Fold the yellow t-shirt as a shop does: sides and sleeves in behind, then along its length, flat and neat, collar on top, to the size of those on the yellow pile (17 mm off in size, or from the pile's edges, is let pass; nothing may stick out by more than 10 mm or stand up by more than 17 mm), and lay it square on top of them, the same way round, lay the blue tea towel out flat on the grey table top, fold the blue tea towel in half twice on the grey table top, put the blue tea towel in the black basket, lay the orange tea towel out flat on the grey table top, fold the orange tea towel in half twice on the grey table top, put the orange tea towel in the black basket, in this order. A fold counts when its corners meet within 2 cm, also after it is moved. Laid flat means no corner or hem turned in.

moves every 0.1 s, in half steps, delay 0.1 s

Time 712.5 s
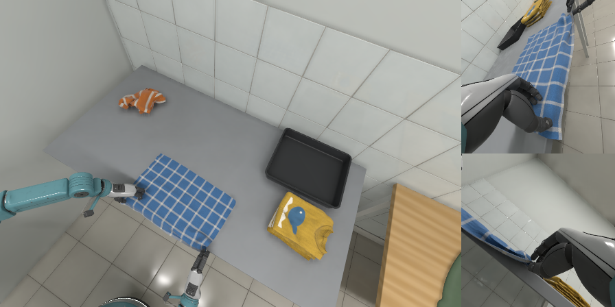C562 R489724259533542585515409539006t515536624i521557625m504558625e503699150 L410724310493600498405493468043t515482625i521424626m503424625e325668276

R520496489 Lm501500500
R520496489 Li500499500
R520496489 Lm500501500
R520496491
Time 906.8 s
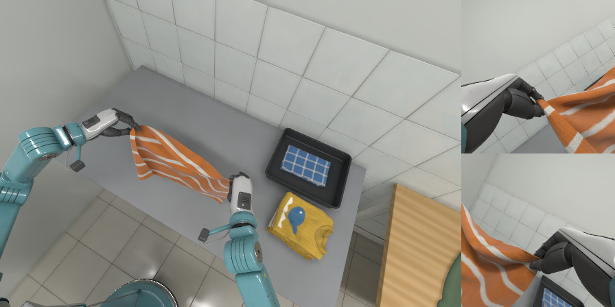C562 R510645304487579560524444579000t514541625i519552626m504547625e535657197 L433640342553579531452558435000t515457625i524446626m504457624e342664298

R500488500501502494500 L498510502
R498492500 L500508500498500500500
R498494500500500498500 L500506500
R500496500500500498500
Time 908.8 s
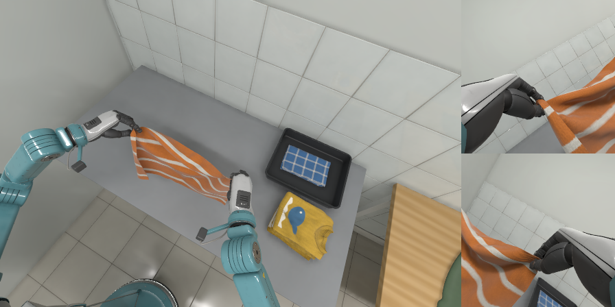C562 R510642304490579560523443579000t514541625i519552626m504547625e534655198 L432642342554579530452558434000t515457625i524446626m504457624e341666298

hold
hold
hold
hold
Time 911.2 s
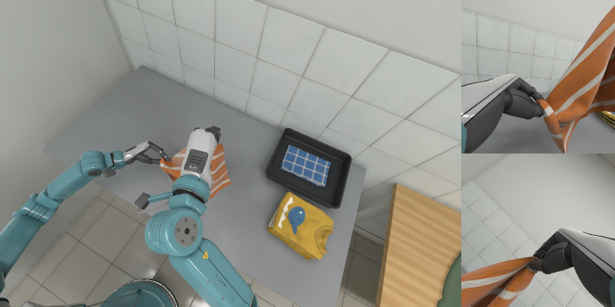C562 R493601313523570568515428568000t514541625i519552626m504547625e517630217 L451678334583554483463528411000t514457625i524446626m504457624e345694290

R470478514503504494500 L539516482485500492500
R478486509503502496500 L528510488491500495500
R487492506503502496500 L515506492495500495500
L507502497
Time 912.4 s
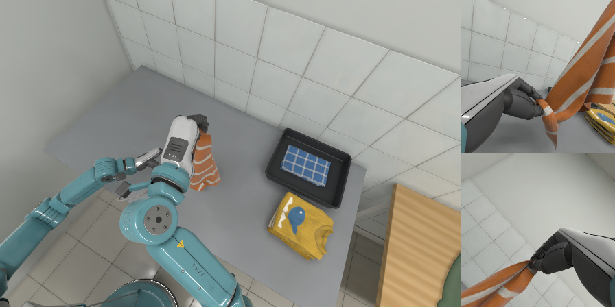C562 R487597316528567569513426566000t514541625i519552626m504547625e510625222 L459681330586546477465521409000t514456624i522443626m504453624e352698288

Lt501536500i498472499m501466501
Lt500522499i499483499m501481498
Lt500509499
Li500499500
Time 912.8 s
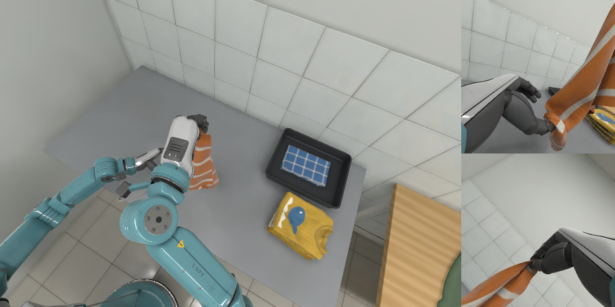C562 R487597316528567569513426566000t514541625i519552626m504547625e510625222 L459681330586546477465521409059t515491625i521416625m504417625e352698288

hold
hold
hold
hold
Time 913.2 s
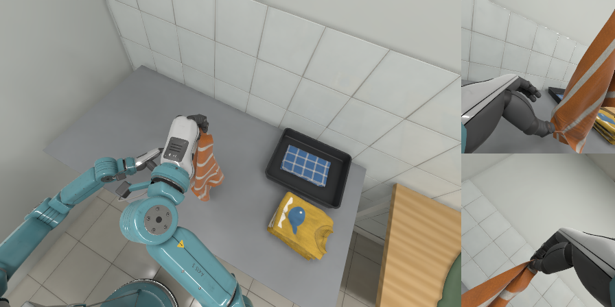C562 R487597316528567569513426566000t514541625i519552626m504547625e510625222 L459681330586546477465521409061t515491625i521416625m504416625e352698288

hold
hold
hold
hold
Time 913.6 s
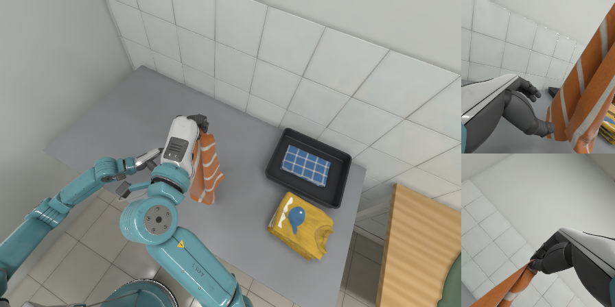C562 R487597316528567569513426566000t514541625i519552626m504547625e510625222 L459681330586546477465521409061t515491625i521416625m504416625e352698288

hold
hold
hold
hold
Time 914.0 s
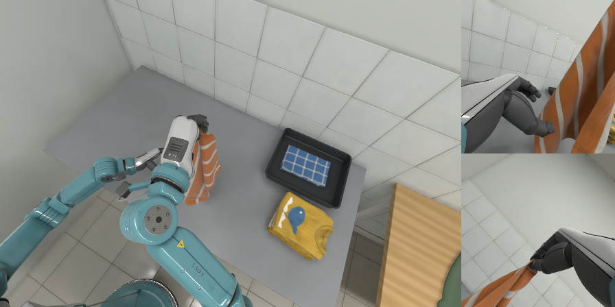C562 R487597316528567569513426566000t514541625i519552626m504547625e510625222 L459681330586546477465521409061t515491625i521416625m504416625e352698288

hold
hold
L491504505498500500500
L478506511
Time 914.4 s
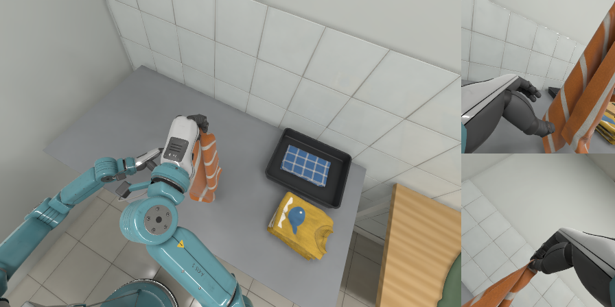C562 R487597316528567569513426566000t514541625i519552626m504547625e510625222 L459681330586546477465521409061t515491625i521416625m504416625e352698288

L465510517498502498500e465494501
L454512522496502497500
L450514525494500497500
L450514525495500495500
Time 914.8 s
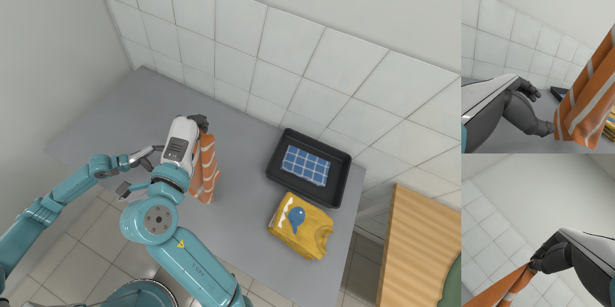C562 R487597316528567569513426566000t514541625i519552626m504547625e510625222 L451683334586544475464519409061t515491625i521416625m504415625e346698288

L452514525
L452512523496502497500
L461510518496502497500
L472508514
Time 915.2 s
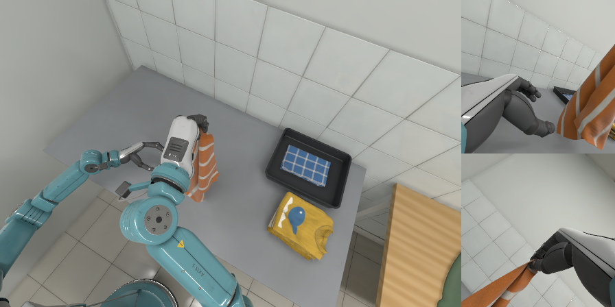C562 R487597316528567569513426566000t514541625i519552626m504547625e510625222 L441686338587541473464517408061t515491625i521416625m504415625e339698286

hold
L496502501
L500500500
hold
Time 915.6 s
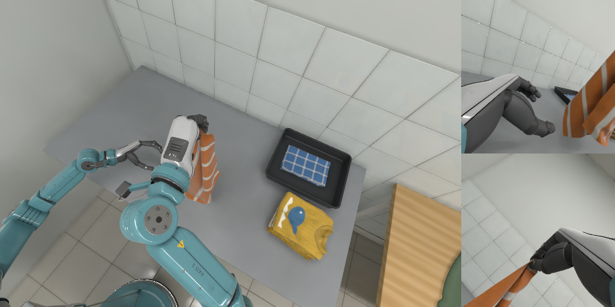C562 R487597316528567569513426566000t514541625i519552626m504547625e510625222 L438686340587540473464517408061t515491625i521416625m504415625e336698285

hold
hold
hold
hold
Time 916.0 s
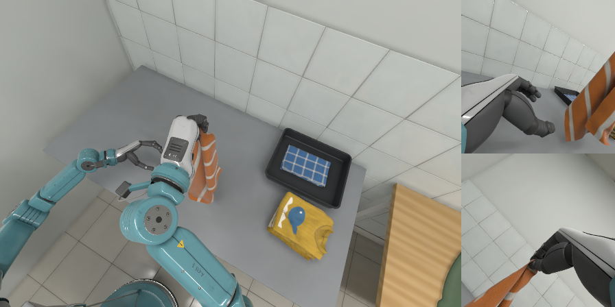C562 R487597316528567569513426566000t514541625i519552626m504547625e510625222 L438686340587540473464517408061t515491625i521416625m504415625e336698285

hold
hold
hold
hold
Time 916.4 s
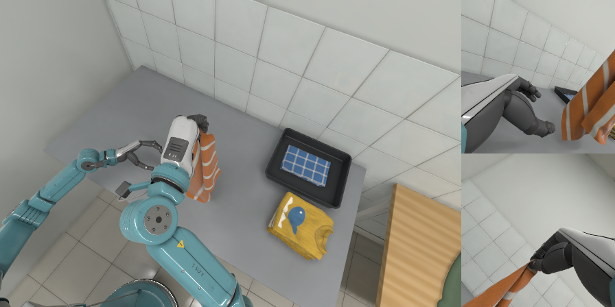C562 R487597316528567569513426566000t514541625i519552626m504547625e510625222 L438686340587540473464517408061t515491625i521416625m504415625e336698285

hold
hold
hold
hold
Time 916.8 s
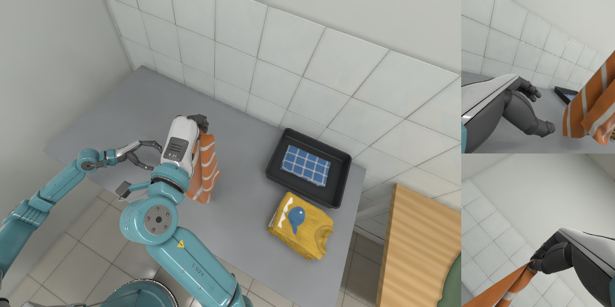C562 R487597316528567569513426566000t514541625i519552626m504547625e510625222 L438686340587540473464517408061t515491625i521416625m504415625e336698285

hold
hold
hold
hold
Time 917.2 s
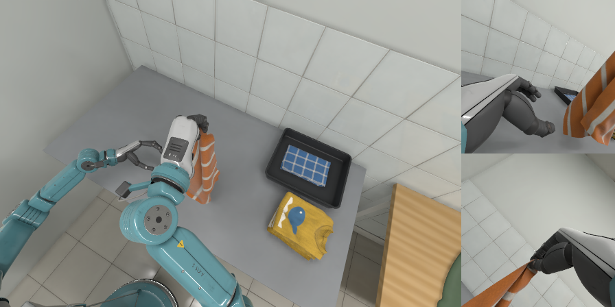C562 R487597316528567569513426566000t514541625i519552626m504547625e510625222 L438686340587540473464517408061t515491625i521416625m504415625e336698285

hold
hold
hold
hold
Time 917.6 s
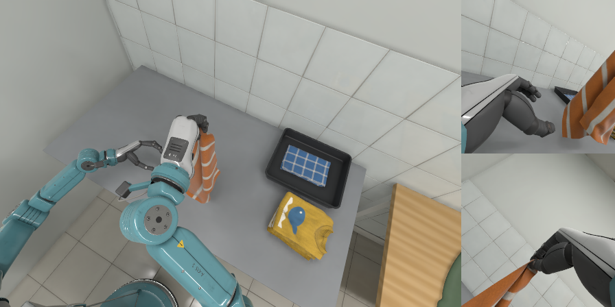C562 R487597316528567569513426566000t514541625i519552626m504547625e510625222 L438686340587540473464517408061t515491625i521416625m504415625e336698285

hold
hold
hold
hold
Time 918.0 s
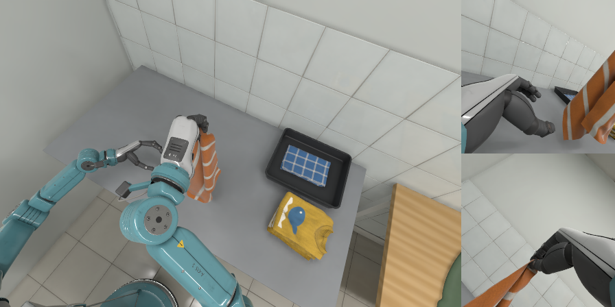C562 R487597316528567569513426566000t514541625i519552626m504547625e510625222 L438686340587540473464517408061t515491625i521416625m504415625e336698285

hold
hold
hold
hold
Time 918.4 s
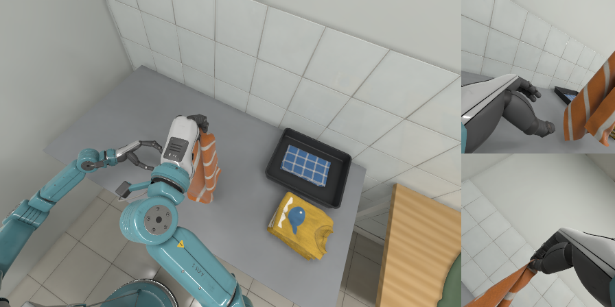C562 R487597316528567569513426566000t514541625i519552626m504547625e510625222 L438686340587540473464517408061t515491625i521416625m504415625e336698285

hold
hold
hold
hold
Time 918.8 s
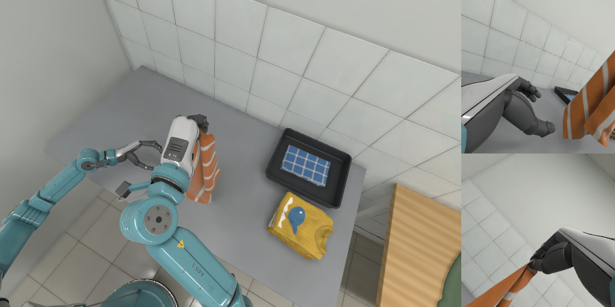C562 R487597316528567569513426566000t514541625i519552626m504547625e510625222 L438686340587540473464517408061t515491625i521416625m504415625e336698285

hold
hold
hold
hold
